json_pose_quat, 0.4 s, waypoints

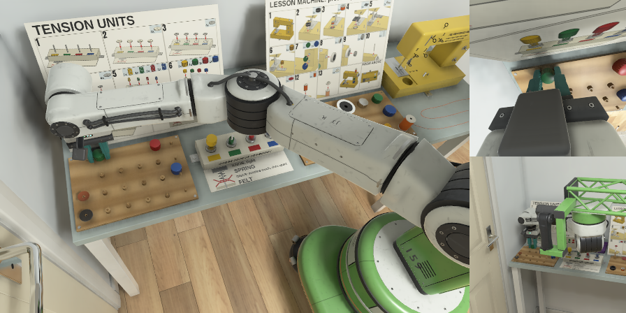R 836 -448 14, 0 0 -100, -100 -5 0, 27. Base. Camera 722 42 704, -26 -49 -83, -95 30 12
{"arm": {"position": [0.836, -0.448, 0.014], "rotation": [0.002, -0.723, 0.690, 0.002], "gripper": 0.027}, "base": [0.000, 0.000, 0.000]}

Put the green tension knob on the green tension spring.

{"arm": {"rotation": [-0.001, -0.723, 0.690, -0.002], "gripper": 0.018}}
